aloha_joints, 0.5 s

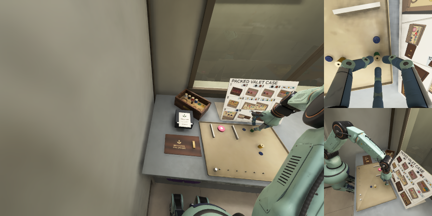R joints 38 41 79 10 51 -5, 475 -361 64, 8 0 -100, 78 -63 6, 25, tips 0 -21 147, 18 10 146, -18 10 146. Torso joints 268. Base. Camera 51 217 665, 66 6 -75, 9 -100 0
[0.656, 0.713, 1.376, 0.178, 0.882, -0.081, 0.18, 0.000, -0.021, 0.147, 0.018, 0.010, 0.146, -0.018, 0.010, 0.146, 0.268, 0.000, 0.000, 0.000]

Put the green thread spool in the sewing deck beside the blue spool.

[0.655, 0.735, 1.381, 0.181, 0.854, -0.085, 0.21, 0.000, -0.024, 0.147, 0.021, 0.012, 0.146, -0.020, 0.011, 0.146, 0.268, 0.000, 0.000, 0.000]
